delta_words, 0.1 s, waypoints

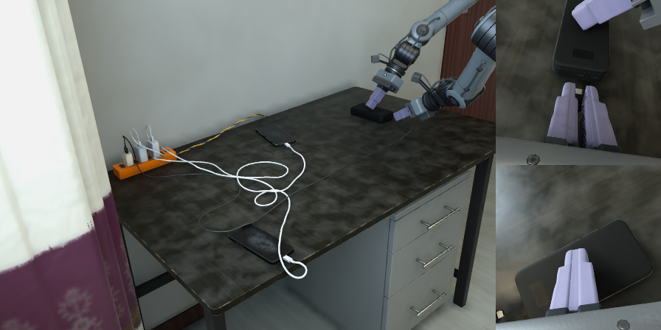R 394 584 1574, -59 78 -21, -33 0 94, 0. L 469 594 1483, -50 57 65, 79 0 61, 10. Base. Camera 1380, -3 45 89, 100 7 0

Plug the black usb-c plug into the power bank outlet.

R right 10 down 16 near 2 tipright 1 L right 1 down 1 near 1 tipaway 0 close 10 B500500500
